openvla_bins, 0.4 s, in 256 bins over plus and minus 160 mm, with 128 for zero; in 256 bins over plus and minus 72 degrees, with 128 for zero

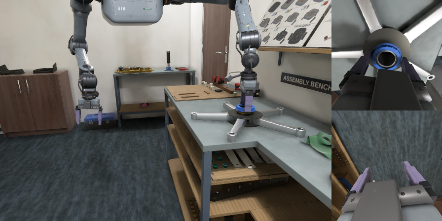R -392 58 1090, -7 97 23, -99 -4 -12, 94. L 369 -21 980, 3 95 30, -15 30 -94, 88. Base. Camera 363, -3 -95 -30

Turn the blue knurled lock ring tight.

128 128 128 128 128 128 255 128 128 128 127 90 116 238 128 128 128
